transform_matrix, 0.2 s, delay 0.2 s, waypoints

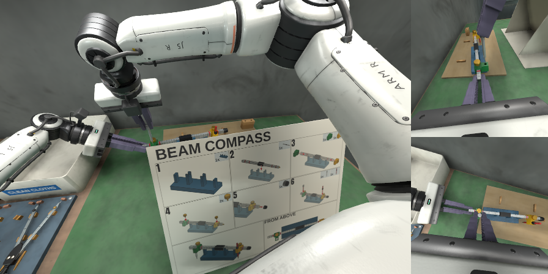R 556 -15 189, 42 -6 -91, -15 -99 0, 11. L 589 25 72, -10 -81 -57, -99 13 0, 10. Base. Head -25 42. Camera 146 -35 464, 68 -31 -67, -42 -91 0
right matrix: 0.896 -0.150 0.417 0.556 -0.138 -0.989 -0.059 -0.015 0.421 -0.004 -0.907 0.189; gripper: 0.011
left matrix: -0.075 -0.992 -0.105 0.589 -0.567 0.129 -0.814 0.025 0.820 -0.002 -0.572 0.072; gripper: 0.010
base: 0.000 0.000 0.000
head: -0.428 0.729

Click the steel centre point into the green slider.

right matrix: 0.895 -0.163 0.416 0.556 -0.149 -0.987 -0.065 -0.015 0.421 -0.004 -0.907 0.186; gripper: 0.000
left matrix: -0.084 -0.991 -0.107 0.589 -0.572 0.136 -0.809 0.025 0.816 -0.006 -0.578 0.072; gripper: 0.000
